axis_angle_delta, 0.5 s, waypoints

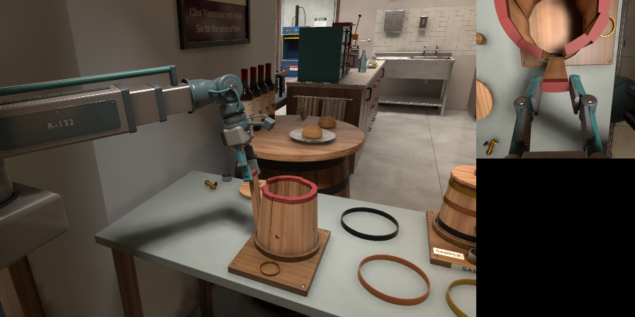R 509 -390 206, 0 -30 -95, -100 -1 0, 35. Base. Camera -225 -718 557, 84 42 -36, 44 -90 -2

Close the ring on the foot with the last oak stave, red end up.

position: 0.0 -1.8 -2.1; rotation: 1.00 -0.03 0.09 5.2; gripper: 2.6
base: 0.0 0.0 0.0
